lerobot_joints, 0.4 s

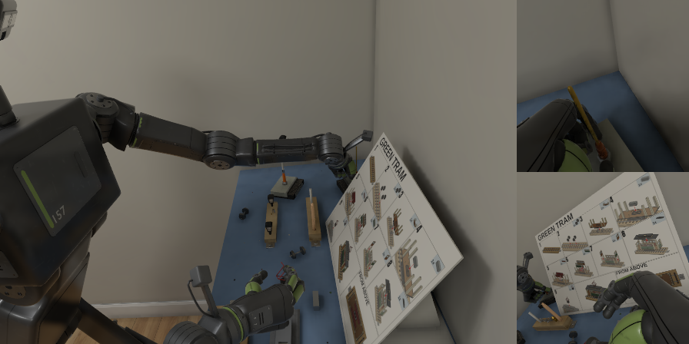R joints 39 46 -67 109 -141 12 -88, 462 -8 131, -5 94 -35, 100 5 0, 30, tips 15 24 124, 24 69 125, 6 69 126, -10 40 66, -21 39 59. L joints 53 24 -26 39 -5 -71 109, 659 477 30, 40 2 -92, 12 -99 3, 14, tips 17 -26 107, 17 -67 108, 7 -43 72, -10 -41 63, -21 -39 58. Torso joints 461. Base. Camera 571 -480 635, -20 85 -49, 98 14 -14
{"right_j1.pos": 38.8, "right_j2.pos": 46.3, "right_j3.pos": -66.9, "right_j4.pos": 108.8, "right_j5.pos": -141.3, "right_j6.pos": 11.7, "right_j7.pos": -87.8, "right_grip.pos": 31, "right_thumb_x.pos": 15.0, "right_thumb_y.pos": 24.1, "right_thumb_z.pos": 124.0, "right_index_x.pos": 24.1, "right_index_y.pos": 68.9, "right_index_z.pos": 125.1, "right_middle_x.pos": 6.4, "right_middle_y.pos": 69.5, "right_middle_z.pos": 125.5, "right_ring_x.pos": -10.0, "right_ring_y.pos": 40.3, "right_ring_z.pos": 65.6, "right_little_x.pos": -21.3, "right_little_y.pos": 38.7, "right_little_z.pos": 59.1, "left_j1.pos": 53.1, "left_j2.pos": 23.5, "left_j3.pos": -25.6, "left_j4.pos": 38.8, "left_j5.pos": -4.9, "left_j6.pos": -71.2, "left_j7.pos": 109.0, "left_grip.pos": 15, "left_thumb_x.pos": 17.1, "left_thumb_y.pos": -25.8, "left_thumb_z.pos": 106.8, "left_index_x.pos": 17.2, "left_index_y.pos": -67.1, "left_index_z.pos": 107.6, "left_middle_x.pos": 6.6, "left_middle_y.pos": -43.0, "left_middle_z.pos": 72.3, "left_ring_x.pos": -10.2, "left_ring_y.pos": -40.7, "left_ring_z.pos": 63.4, "left_little_x.pos": -21.2, "left_little_y.pos": -39.0, "left_little_z.pos": 57.9, "t1.pos": 460.6, "forward.pos": 0.0, "left.pos": 0.0, "turn_left.pos": 0.0}

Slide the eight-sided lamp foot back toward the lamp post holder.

{"right_j1.pos": 38.8, "right_j2.pos": 46.3, "right_j3.pos": -66.9, "right_j4.pos": 108.8, "right_j5.pos": -141.3, "right_j6.pos": 11.6, "right_j7.pos": -87.8, "right_grip.pos": 32, "right_thumb_x.pos": 15.0, "right_thumb_y.pos": 24.2, "right_thumb_z.pos": 124.0, "right_index_x.pos": 23.9, "right_index_y.pos": 68.5, "right_index_z.pos": 125.1, "right_middle_x.pos": 6.3, "right_middle_y.pos": 69.4, "right_middle_z.pos": 125.6, "right_ring_x.pos": -10.0, "right_ring_y.pos": 40.1, "right_ring_z.pos": 65.3, "right_little_x.pos": -20.9, "right_little_y.pos": 38.8, "right_little_z.pos": 59.1, "left_j1.pos": 53.6, "left_j2.pos": 22.9, "left_j3.pos": -25.8, "left_j4.pos": 36.4, "left_j5.pos": -5.2, "left_j6.pos": -70.1, "left_j7.pos": 109.0, "left_grip.pos": 13, "left_thumb_x.pos": 17.1, "left_thumb_y.pos": -26.8, "left_thumb_z.pos": 106.3, "left_index_x.pos": 17.2, "left_index_y.pos": -66.5, "left_index_z.pos": 107.6, "left_middle_x.pos": 6.6, "left_middle_y.pos": -43.5, "left_middle_z.pos": 73.6, "left_ring_x.pos": -10.2, "left_ring_y.pos": -40.7, "left_ring_z.pos": 65.3, "left_little_x.pos": -21.0, "left_little_y.pos": -38.9, "left_little_z.pos": 59.2, "t1.pos": 460.6, "forward.pos": 0.0, "left.pos": 0.0, "turn_left.pos": 0.0}
